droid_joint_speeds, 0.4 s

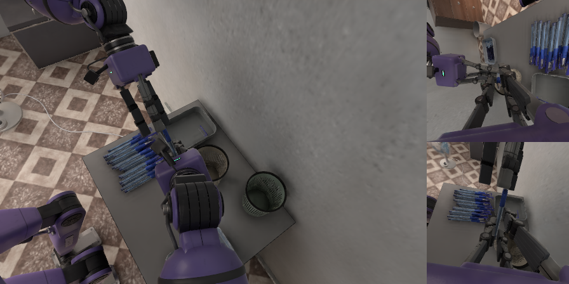R joints 51 72 -23 134 -103 56 -22, 482 -65 785, 22 64 -73, 98 -17 14, 9. L joints 76 77 -44 127 -75 49 -118, 476 14 837, -3 -74 -67, -11 67 -74, 17. Torso joints 280. Camera 372 -296 1347, 33 34 -88, 82 -57 8

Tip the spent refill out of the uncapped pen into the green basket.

[0.00, 0.00, 0.00, 0.00, 0.00, 0.00, 0.00, 1.00, -0.12, -0.04, 0.12, -0.01, -0.04, 0.06, -1.09, 0.87, 0.000]
